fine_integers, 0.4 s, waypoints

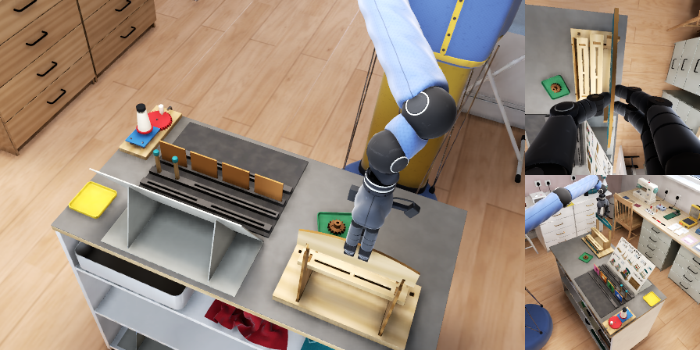R 1035 63 1178, 7 0 -100, 100 4 7, 0, tips 0 -12 176, 15 10 178, -15 10 177. Base. Camera 1704 128 2095, -61 -27 -74, -44 90 3
103532,6284,117843,21454,22264,799,4,0,-1221,17569,1517,1021,17772,-1517,1046,17738,0,0,0

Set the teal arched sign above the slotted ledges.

103717,6343,117115,21497,22319,705,0,0,712,16581,1517,-564,17079,-1517,-430,17062,-1,-5,0
